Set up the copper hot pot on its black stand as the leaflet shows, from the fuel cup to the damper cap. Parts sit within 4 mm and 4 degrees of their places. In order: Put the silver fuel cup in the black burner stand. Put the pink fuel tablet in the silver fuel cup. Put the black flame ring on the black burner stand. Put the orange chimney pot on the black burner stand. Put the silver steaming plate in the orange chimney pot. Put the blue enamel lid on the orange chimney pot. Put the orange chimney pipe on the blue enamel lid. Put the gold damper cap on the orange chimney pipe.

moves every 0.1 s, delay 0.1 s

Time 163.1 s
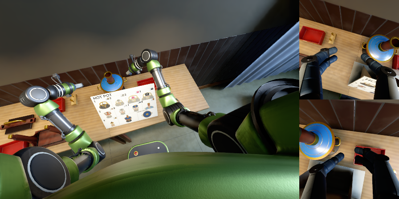C564 R472664386474588539586503551025t500479644i512521646m488521646e536643298 L388646339473582551588499547058t500538646i512463647m488463647e432652249

R558535509498508499500
R558535508498508499500
R559535504498508498500
R560533502499508498500
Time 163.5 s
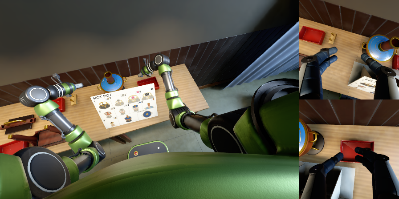C564 R495678390479590538591503542027t500477645i512522647m488522647e543646294 L388646339473582551588500547058t500538646i512463647m488463647e432652249

R560533499499508498500
R560532496499508498500
R560531493499509498500
R558529492499508498500
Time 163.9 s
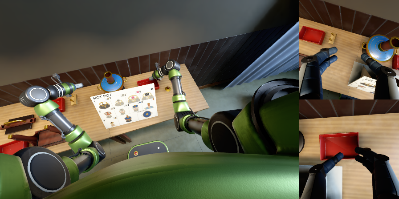C564 R513688391484591538594502534028t500477645i512522647m488522647e550648290 L388646339473582551588500547058t500538646i512463647m488463647e432652249

R554528491499508498500
R547527492499507498500
R540526493500506498500
R530525495500504499500
